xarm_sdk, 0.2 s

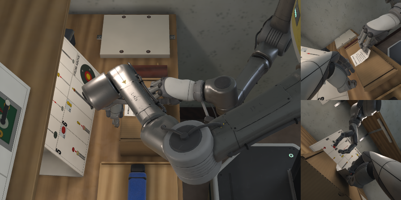R 510 -24 838, 59 -27 -76, 79 1 61, 0, tips 17 43 134, 25 56 135, 7 55 135, -11 54 130. L 617 68 865, -5 13 -99, 0 99 13, 21, tips 16 -32 134, 25 -69 135, 6 -69 135, -12 -70 131. Base. Camera 500 921 1993, 1 -63 -77, -100 -1 -1
right.set_servo_cartesian([510.1, -24.1, 837.7, 141.1, 12.9, 80.6])
right.set_gripper_position(0)
right.move_thumb(17.2, 42.5, 133.9)
right.move_index(25.0, 55.7, 135.2)
right.move_middle(6.8, 55.4, 135.3)
right.move_ring(-11.4, 54.1, 130.4)
left.set_servo_cartesian([616.9, 67.6, 865.2, 172.5, -2.8, -179.7])
left.set_gripper_position(175)
left.move_thumb(15.5, -31.9, 133.7)
left.move_index(24.9, -69.4, 135.1)
left.move_middle(6.5, -69.5, 135.0)
left.move_ring(-11.5, -69.9, 131.5)
base.move(0.0, 0.0, 0.0)

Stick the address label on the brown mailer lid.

right.set_servo_cartesian([508.1, -23.3, 830.2, 144.7, 13.0, 81.4])
right.move_thumb(19.2, 50.5, 130.9)
right.move_index(24.0, 50.7, 133.2)
right.move_middle(6.2, 52.4, 133.8)
right.move_ring(-11.4, 55.1, 130.4)
left.set_servo_cartesian([601.2, 45.2, 857.2, 172.4, -2.8, -179.7])
left.set_gripper_position(172)
left.move_thumb(15.4, -32.5, 133.9)
left.move_index(24.9, -69.5, 135.0)
left.move_middle(6.5, -69.2, 134.5)
left.move_ring(-11.6, -69.8, 131.5)
base.move(0.0, 0.1, 0.0)
